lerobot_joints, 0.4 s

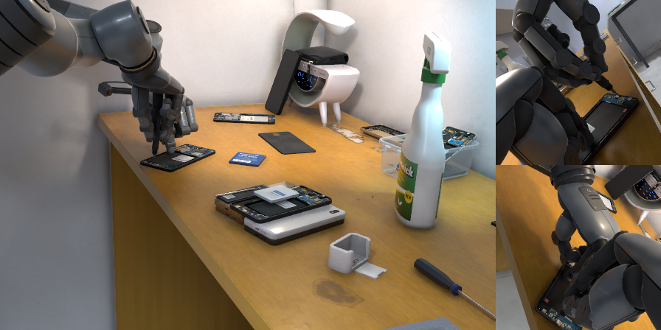R joints 17 43 -57 109 15 -51 40, 492 -80 61, 0 1 -100, 88 48 0, 0, tips 21 40 122, 24 52 123, 6 56 124, -14 43 56. L joints 37 11 -35 49 100 -60 -92, 547 -53 16, 0 -47 -88, 1 88 -47, 0, tips 23 -44 81, 23 -40 120, 6 -44 75, -13 -40 67. Torso joints 722. Base. Camera 20 -1060 377, 54 78 -32, 83 -56 4
{"right_j1.pos": 17.2, "right_j2.pos": 42.9, "right_j3.pos": -56.5, "right_j4.pos": 109.2, "right_j5.pos": 14.6, "right_j6.pos": -50.7, "right_j7.pos": 40.2, "right_grip.pos": 0, "right_thumb_x.pos": 20.7, "right_thumb_y.pos": 40.3, "right_thumb_z.pos": 121.9, "right_index_x.pos": 23.9, "right_index_y.pos": 51.6, "right_index_z.pos": 123.0, "right_middle_x.pos": 5.6, "right_middle_y.pos": 55.8, "right_middle_z.pos": 124.3, "right_ring_x.pos": -13.6, "right_ring_y.pos": 43.1, "right_ring_z.pos": 56.3, "left_j1.pos": 37.1, "left_j2.pos": 11.2, "left_j3.pos": -34.7, "left_j4.pos": 49.5, "left_j5.pos": 100.5, "left_j6.pos": -59.9, "left_j7.pos": -92.5, "left_grip.pos": 0, "left_thumb_x.pos": 23.4, "left_thumb_y.pos": -43.7, "left_thumb_z.pos": 80.7, "left_index_x.pos": 22.9, "left_index_y.pos": -39.5, "left_index_z.pos": 120.1, "left_middle_x.pos": 5.6, "left_middle_y.pos": -43.7, "left_middle_z.pos": 75.0, "left_ring_x.pos": -13.1, "left_ring_y.pos": -40.5, "left_ring_z.pos": 66.6, "t1.pos": 721.9, "forward.pos": 0.0, "left.pos": 0.0, "turn_left.pos": 0.0}

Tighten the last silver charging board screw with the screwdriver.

{"right_j1.pos": 9.7, "right_j2.pos": 21.9, "right_j3.pos": -50.7, "right_j4.pos": 100.8, "right_j5.pos": -15.0, "right_j6.pos": -79.5, "right_j7.pos": 77.5, "right_grip.pos": 0, "right_thumb_x.pos": 19.7, "right_thumb_y.pos": 62.0, "right_thumb_z.pos": 112.0, "right_index_x.pos": 23.0, "right_index_y.pos": 42.9, "right_index_z.pos": 118.9, "right_middle_x.pos": 5.6, "right_middle_y.pos": 40.0, "right_middle_z.pos": 115.5, "right_ring_x.pos": -13.5, "right_ring_y.pos": 43.2, "right_ring_z.pos": 56.3, "left_j1.pos": 37.6, "left_j2.pos": 10.3, "left_j3.pos": -34.5, "left_j4.pos": 47.1, "left_j5.pos": 100.6, "left_j6.pos": -60.0, "left_j7.pos": -94.0, "left_grip.pos": 0, "left_thumb_x.pos": 23.5, "left_thumb_y.pos": -43.9, "left_thumb_z.pos": 79.9, "left_index_x.pos": 22.8, "left_index_y.pos": -38.3, "left_index_z.pos": 119.1, "left_middle_x.pos": 5.6, "left_middle_y.pos": -43.6, "left_middle_z.pos": 75.6, "left_ring_x.pos": -13.1, "left_ring_y.pos": -40.5, "left_ring_z.pos": 66.5, "t1.pos": 721.6, "forward.pos": 0.0, "left.pos": 0.0, "turn_left.pos": 0.0}
